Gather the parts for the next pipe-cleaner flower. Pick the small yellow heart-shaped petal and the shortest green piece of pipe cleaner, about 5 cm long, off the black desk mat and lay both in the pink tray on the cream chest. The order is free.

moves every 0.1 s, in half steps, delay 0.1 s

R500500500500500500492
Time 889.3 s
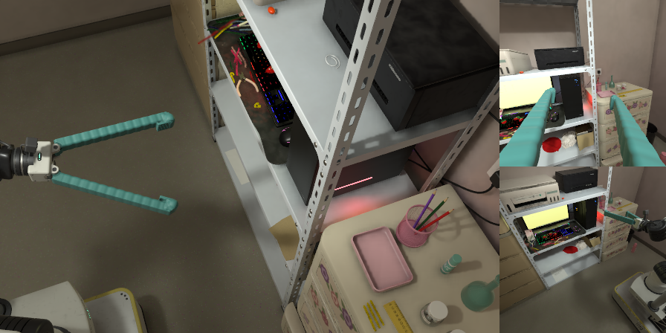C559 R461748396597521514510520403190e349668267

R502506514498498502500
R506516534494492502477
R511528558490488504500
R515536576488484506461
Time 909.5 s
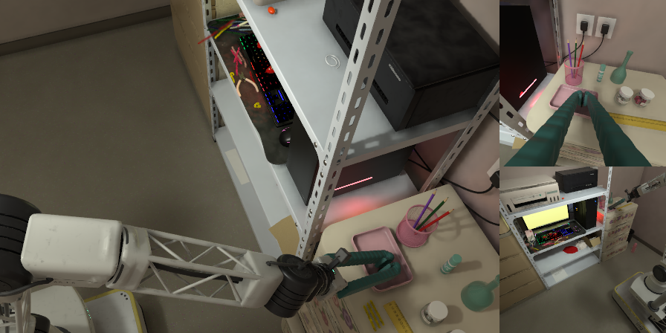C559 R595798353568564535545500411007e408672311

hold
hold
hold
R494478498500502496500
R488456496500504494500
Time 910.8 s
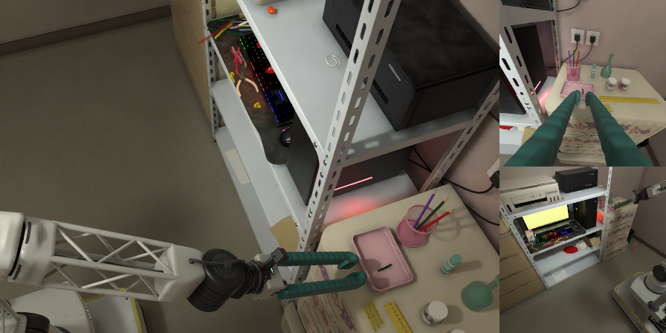C559 R569785344577558526532500405019e374664310

R392502504500508502500
R396508525502504500505
R409514551502500502500
R421518571502496502500
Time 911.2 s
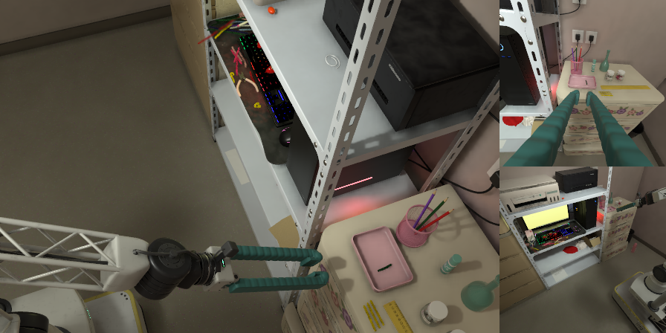C559 R544784346580557521525502403024e350663308

R437522589500492502500
R449522597502490504504
R461524603502488504500
R468520606502488504500
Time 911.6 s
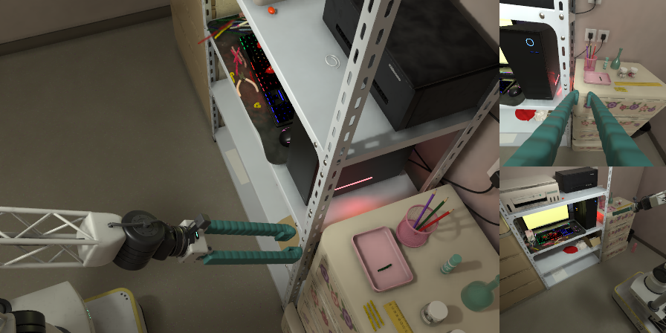C559 R530788364579557524528501404028e341663305

R470520608502488504500
R472518608504488504504
R472516608504488504500
R472514610502488504500
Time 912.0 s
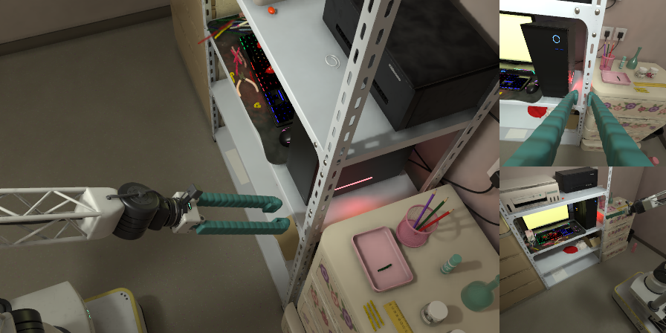C559 R524792386576558528533502406032e346663305

R472512610502488504500
R474514610502488504504
R474516610502488504500
R472516610502490502500
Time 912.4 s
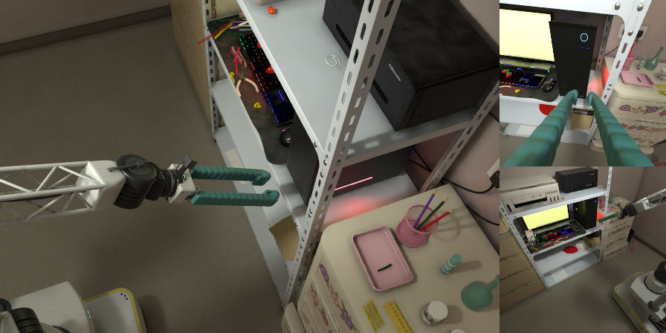C559 R517796409574560531538502407036e353663309

R472514608502490502500
R474514610502490502504
R476514608502492504500
R478518610500494504500
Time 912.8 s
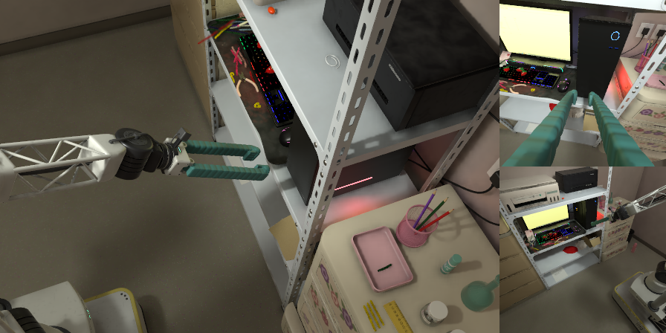C559 R511799431572561534541501409040e360663317

R482520610500494502500
R486522610500494502504
R488524608
R490526608500498502500
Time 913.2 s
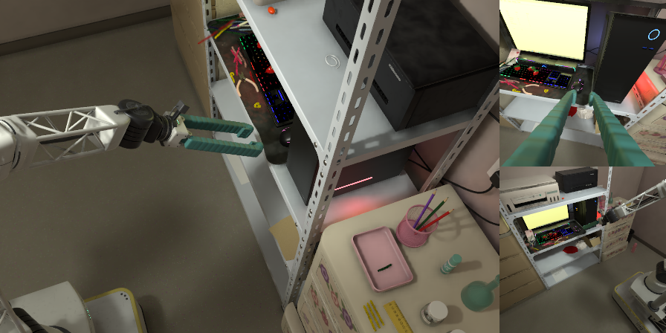C559 R506804454570563534543500410044e369665330

R494528608
R498528608502500500500
R502530606502502500500
R504532606500502500500
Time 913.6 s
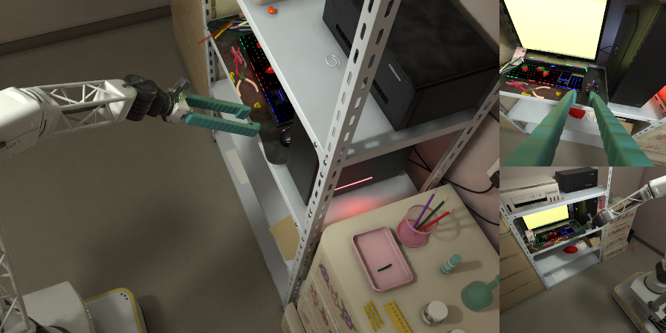C559 R505810477570564532542500409044e377669349

R509534604500502500500
R511532600502504500500
R511530590502504500500
R511526576502504498500
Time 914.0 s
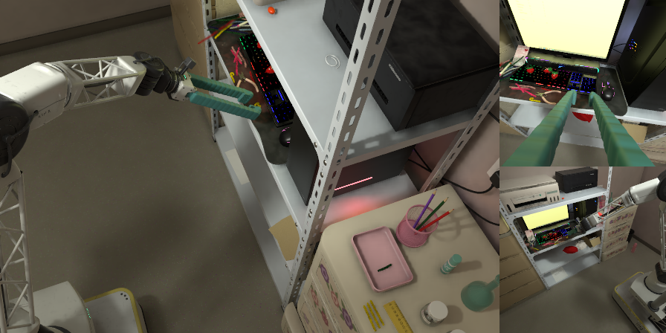C559 R506817498570565528538499407044e384677370

R511520556
R507514540504502498500
R504504520
hold
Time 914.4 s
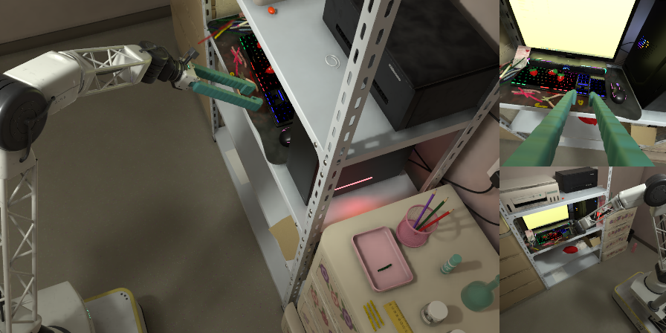C559 R508822509572565526535499406044e387683383

hold
hold
hold
R516510494502504492488
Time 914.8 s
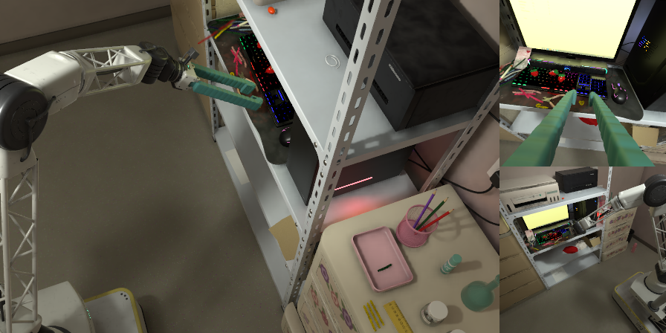C559 R508821510572564527535500406044e387683384

R530520492504508486476
R536526493506510482500
R532520492506508482500
R522522496504504488500
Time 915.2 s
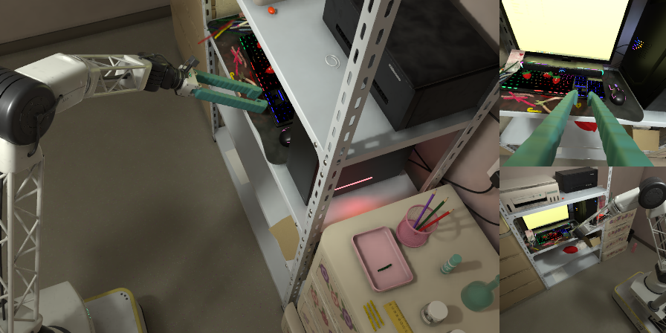C559 R514825508579557525530500405030e389686388

R514520500502502494500
R508518502
R506518500
R504512500
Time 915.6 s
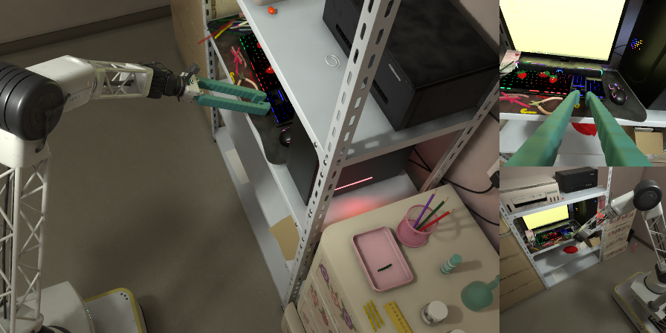C559 R517830508581553525529500404020e391689393

R500504498
R492502496
R484502494
R478502492
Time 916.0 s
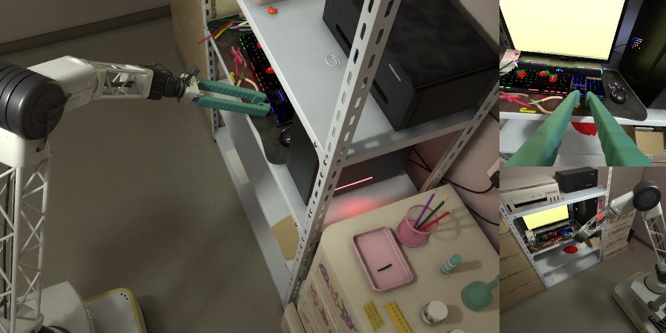C559 R516830508581553525529500404020e391690394

R474502490
R472502488
R474502488
R476502490
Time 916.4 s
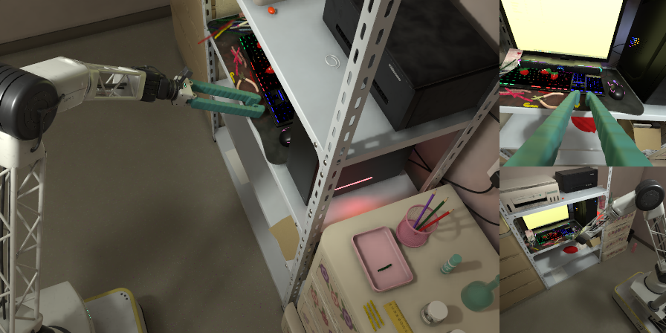C559 R511830506581553525529500404020e389688393

R480502492
R486502494
R494500498498500502505
R498492500498500504500
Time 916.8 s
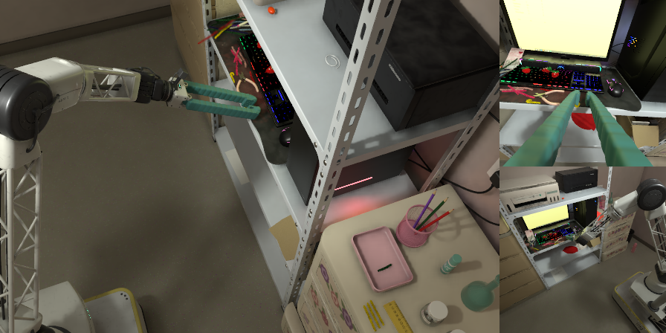C559 R508830505581553525529500404020e387687391

R496484502498498508512
R486484506496494512500
R476492512494492516517
R472500514494492514500
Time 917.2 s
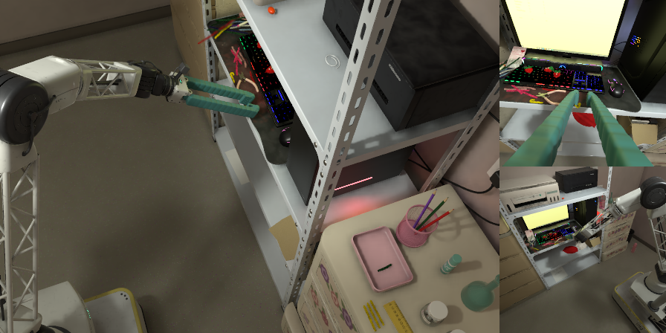C559 R506828506577558525531500405031e386685388

R476500512496492512500
R484502508498494508500
hold
hold
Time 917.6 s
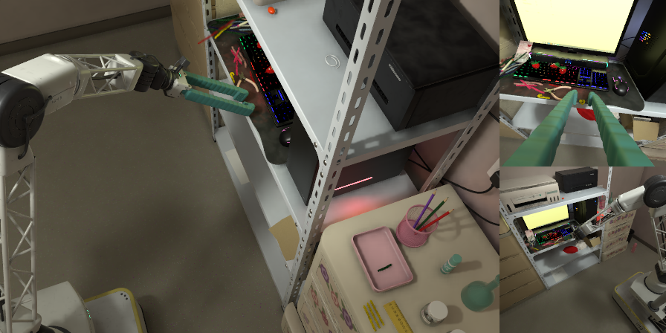C559 R502828508572564527535500406038e385684385

hold
hold
R512496490502504492490
R522492484506510484482
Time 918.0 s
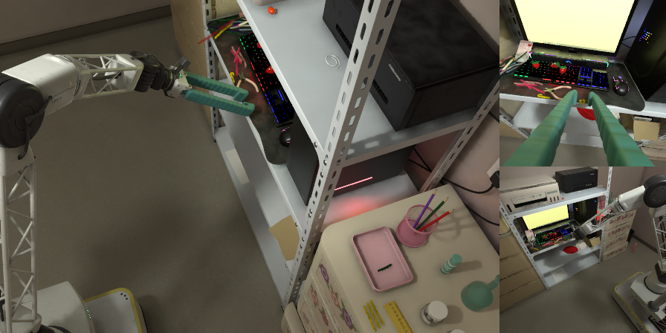C559 R502828508572564527536500407038e385684385

R526496484506510482500
R522498488506508484500
R516506494504504488500
R510510498502502494500
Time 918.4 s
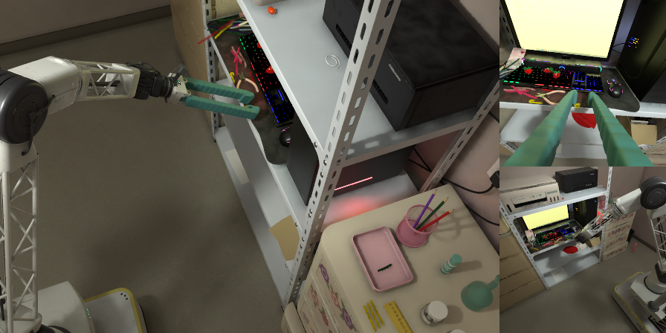C559 R507828504580554525530500404038e386685388

R506514500
R504514500
hold
hold
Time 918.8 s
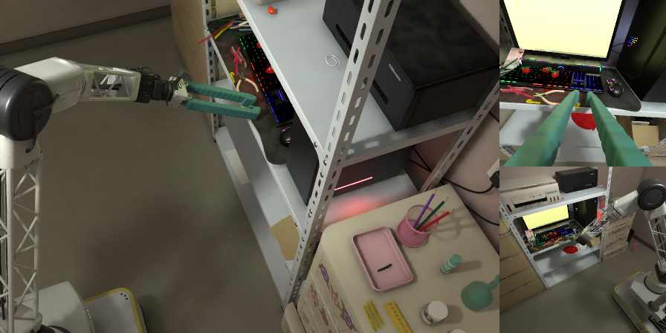C559 R508830505581553525529500404021e387687391

R496502498
R494502496
hold
R498500498498500500505
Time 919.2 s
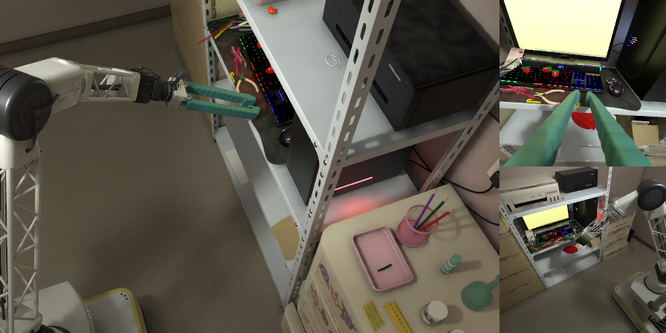C559 R508830504581553525529500404020e387687391

R500492500498500504500
R498484502498498508512
R488484506496494512500
R476492514494492514511
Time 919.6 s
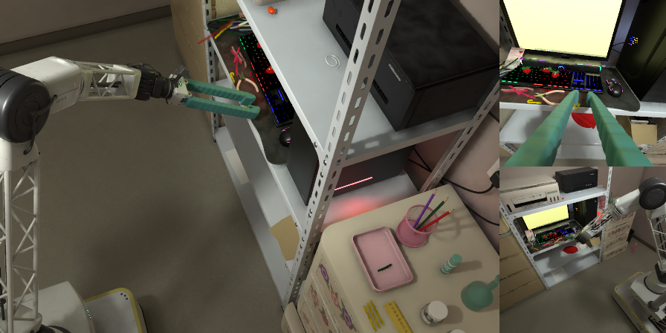C559 R507829505579556525530500405031e386686389

R474498514494492514500
R476502514496492514500
R486500508
hold
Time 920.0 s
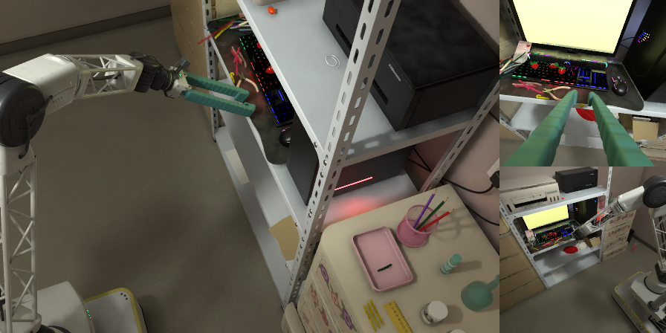C559 R502828508572564527535500406038e385684385

R500502500
hold
R500500500
hold
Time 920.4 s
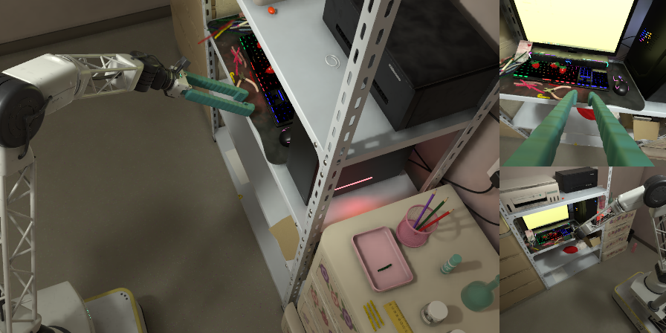C559 R502828508572564527535500406038e386684385

hold
hold
hold
hold
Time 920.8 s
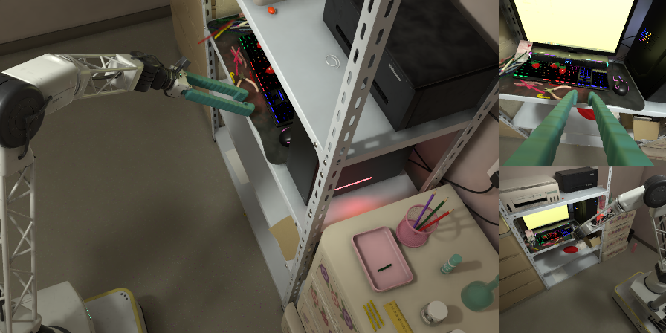C559 R502828508572564527535500406038e385684385

hold
hold
hold
hold
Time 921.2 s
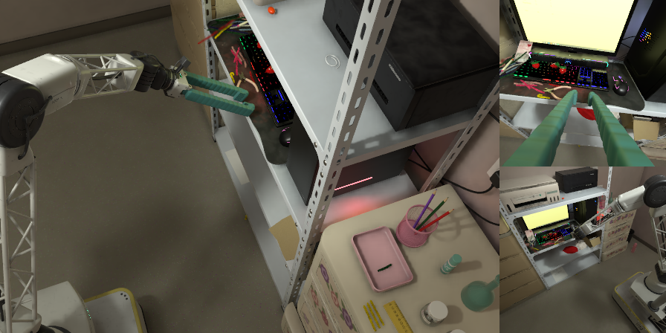C559 R502828508572564527535500406038e386684385

hold
hold
hold
hold
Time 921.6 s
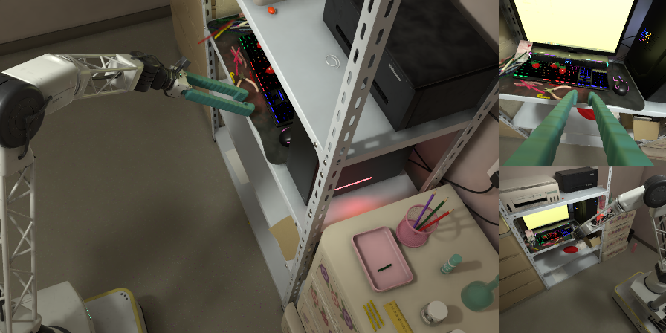C559 R502828508572564527535500406038e385684385

hold
hold
hold
hold
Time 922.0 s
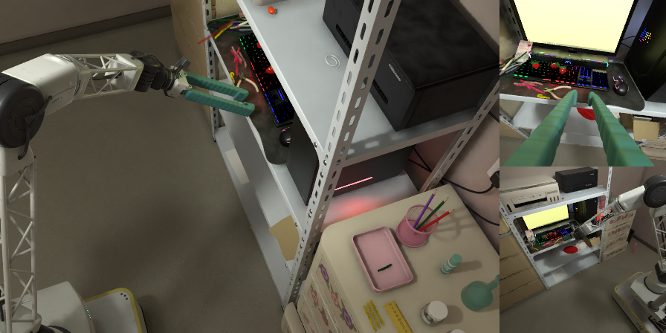C559 R502828508572564527535500406038e385684385

hold
hold
hold
hold
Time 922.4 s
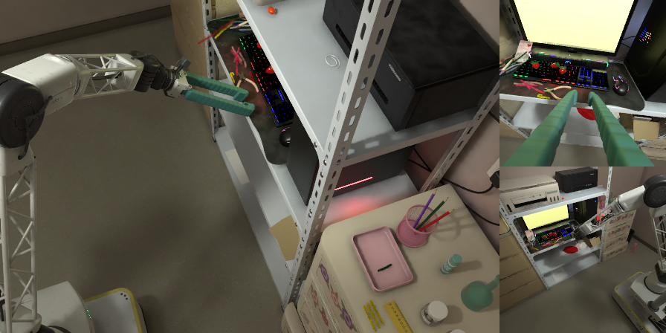C559 R502828508572564527535500406038e385684385

hold
hold
hold
hold
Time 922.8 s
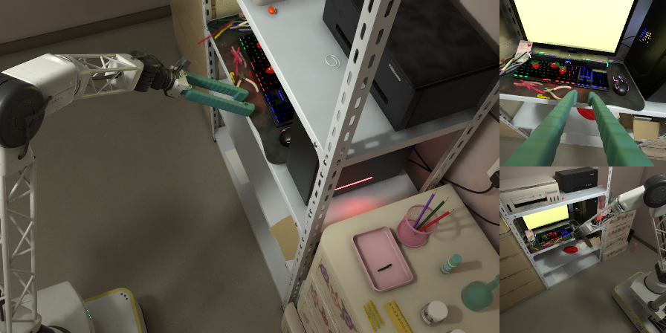C559 R502828508572564527535500406038e385684385

hold
hold
hold
hold
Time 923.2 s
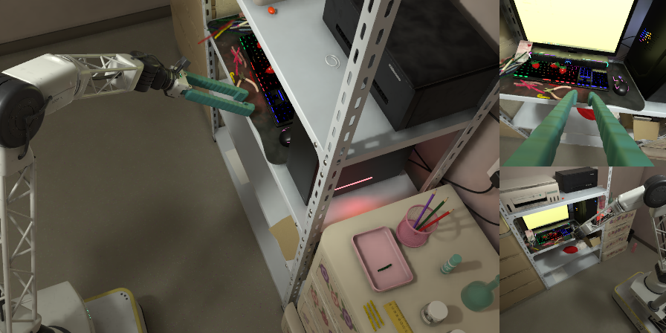C559 R502828508572564527535500406038e385684385

hold
hold
hold
hold
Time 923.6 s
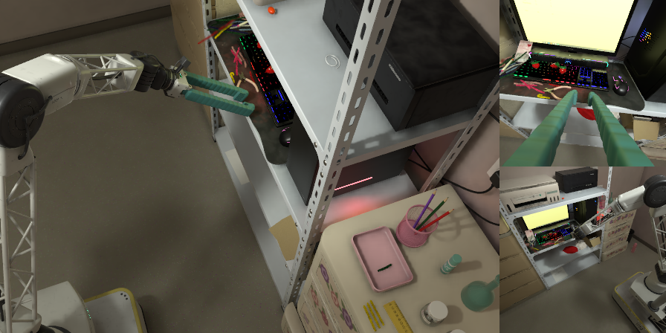C559 R502828508572564527535500406038e385684385

hold
hold
hold
hold
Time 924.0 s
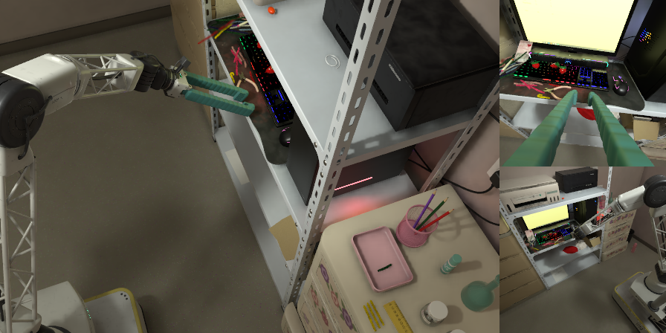C559 R502828508572564527535500406038e385684385

hold
hold
hold
hold
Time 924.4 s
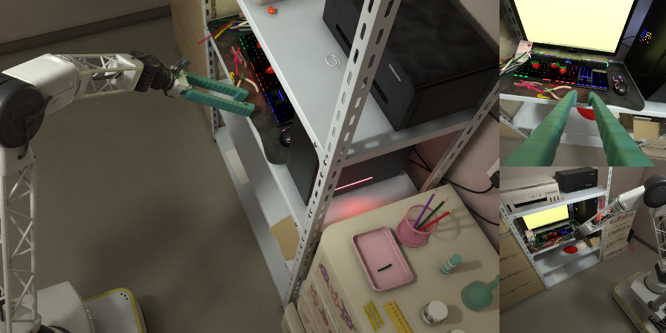C559 R502828508572564527535500406038e385684385

hold
hold
hold
hold
